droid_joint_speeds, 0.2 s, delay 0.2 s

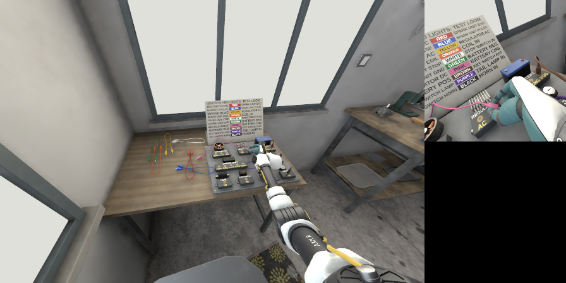R joints 30 22 58 31 -24 54, 665 -414 50, 68 47 -56, 59 -80 5, 0, tips 17 36 124, 16 58 125, 6 45 63, -10 43 56, -22 42 51. Torso joints 372. Base. Camera 76 -10 666, 74 -20 -64, -25 -97 1

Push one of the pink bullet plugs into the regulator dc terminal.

[-0.01, 0.00, 0.04, -0.04, -0.03, 0.05, 1.00, -0.002, -0.011, 0.004, -0.003, 0.010, 0.005, 0.000, 0.000, 0.000, 0.000, 0.000, 0.000, 0.000, 0.000, 0.000, 0.000, 0.000, 0.000, 0.00]
